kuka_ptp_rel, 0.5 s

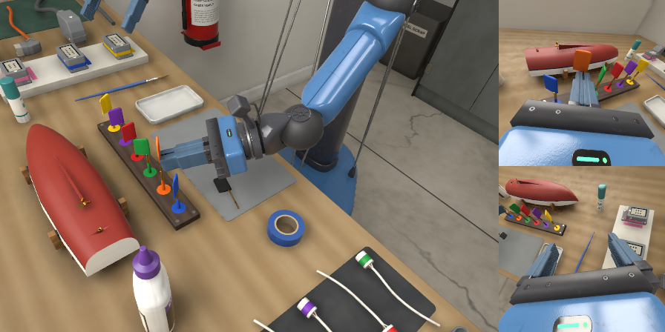R joints 5 0 107 22 -62 152, 590 -183 159, 72 28 -64, 36 -93 0, 94. L joints 10 19 53 89 -42 78, 698 175 87, 81 -53 -24, -54 -84 0, 2. Torso joints 761. Camera 925 551 523, -53 -46 -71, -72 69 8

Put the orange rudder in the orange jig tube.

L: PTP_REL {A1 0.00, A2 1.82, A3 -6.01, A4 4.72, A5 -0.13, A6 -6.31}
L: GRIP(0.0)
